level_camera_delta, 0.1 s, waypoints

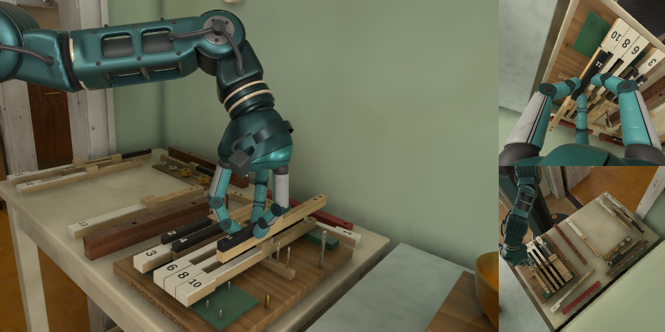R 20 247 463, 3 100 2, -74 1 67, 23, tips 0 -11 154, 21 12 153, -22 12 153. Base. Camera 358, 2 33 94, 100 -6 0

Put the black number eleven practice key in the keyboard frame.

R500504501500500500485t500518490i498499500m503499500 B500500500
